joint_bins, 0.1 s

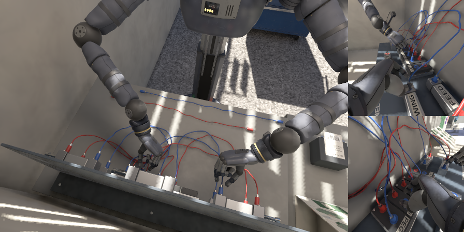R joints 60 41 -90 91 35 -29 -37, 624 -147 115, 76 -20 -62, 2 96 -30, 10, tips 15 29 124, 15 65 125, 6 43 74, -10 41 66, -21 39 60. L joints 55 46 -71 92 90 -28 -90, 626 125 198, 74 -14 -66, 19 98 -1, 9, tips 15 -30 124, 15 -63 125, 7 -44 71, -10 -41 63, -22 -40 57. Torso joints 864. Base. Camera 779 11 848, -46 -13 -88, -24 97 -1

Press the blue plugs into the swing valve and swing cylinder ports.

120 132 137 142 114 117 143 29 128 128 128 128 128 128 128 128 128 128 128 128 128 128 128 129 136 127 142 113 130 149 28 128 128 128 129 129 128 128 128 128 128 128 128 128 128 128 128 128 128 128
